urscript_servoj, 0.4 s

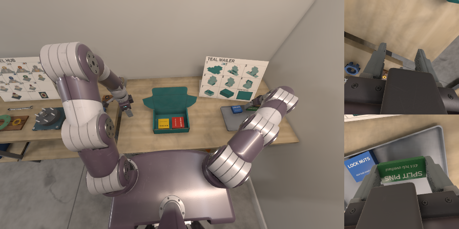R joints 49 78 -2 54 16 40 -54, 475 -614 913, 26 -3 -97, -11 -99 1, 83. L joints 6 34 3 115 0 28 -78, 426 226 1031, -1 0 -100, -95 -31 1, 56. Torso joints 816. Base. Camera 10 -7 1675, 50 -3 -87, -6 -100 0
servoj([0.8626, 1.3562, -0.0315, 0.9447, 0.2729, 0.6916, -0.9473]) # right
rq_move(31) # right
servoj([0.1070, 0.5864, 0.0570, 2.0118, -0.0009, 0.4953, -1.3594]) # left
rq_move(103) # left
set_torso([0.816])
set_base([0.000, 0.000, 0.0000])

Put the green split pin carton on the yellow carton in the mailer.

servoj([0.7574, 0.9627, 0.1961, 1.4318, 0.4873, 0.4580, -1.4657]) # right
rq_move(36) # right
servoj([0.1055, 0.5862, 0.0567, 2.0117, -0.0010, 0.4957, -1.3577]) # left
set_base([0.000, 0.000, -0.0002])
